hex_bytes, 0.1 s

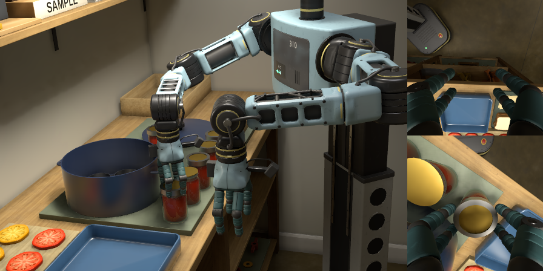R -123 660 1320, 0 100 0, 26 0 -96, 61, tips 20 -37 130, 19 40 131, -19 38 131, -19 -37 131. L 26 568 974, 0 100 0, -27 0 -96, 64, tips 19 40 131, 19 -40 131, -19 -40 131, -19 40 131. Base. Camera 777, -2 37 93, 100 6 0

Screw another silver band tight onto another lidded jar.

8078007E280480B58D6BF8008008008008008008008008008008008008047FD7FE8008008006E9800800800800800800800800800800800800800800800
